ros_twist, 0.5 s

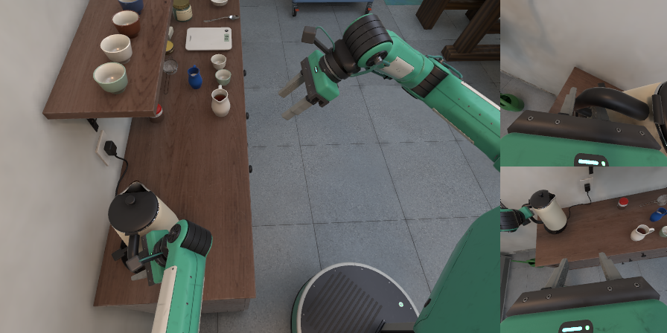R 628 -50 391, 44 46 -77, 72 -70 0, 60. L 672 438 162, 44 59 -68, 86 -50 12, 28. Camera 390 357 885, 32 -39 -86, -74 -67 2

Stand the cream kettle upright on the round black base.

right_twist: {linear: {x: 0.001, y: 0.000, z: 0.000}, angular: {x: 0.00, y: 0.00, z: 0.00}}
right_gripper: {position: 0.060}
left_twist: {linear: {x: -0.011, y: 0.051, z: -0.003}, angular: {x: -0.01, y: -0.01, z: 0.04}}
left_gripper: {position: 0.019}
